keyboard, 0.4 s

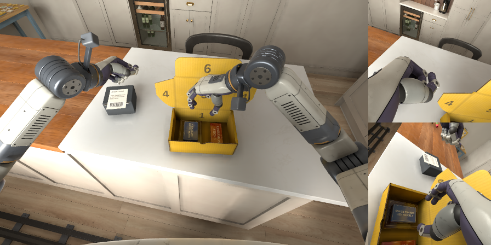R 60 405 374, -6 99 10, -89 -10 44, 49, tips 15 16 125, 24 81 125, 6 80 125, -10 40 65, -21 39 59. L -148 353 461, 73 64 24, 31 0 -95, 0, tips 34 -64 103, 21 -42 63, 5 -40 64, -10 -38 59, -22 -37 54. Base. Head 0 52. Camera 593, 0 79 62, 100 0 0

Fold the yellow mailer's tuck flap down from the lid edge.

R> d22 r69 i5 e23 j4 x10 thumb 0 3 -1 index 0 -3 0 middle 0 -3 0 little -1 0 0
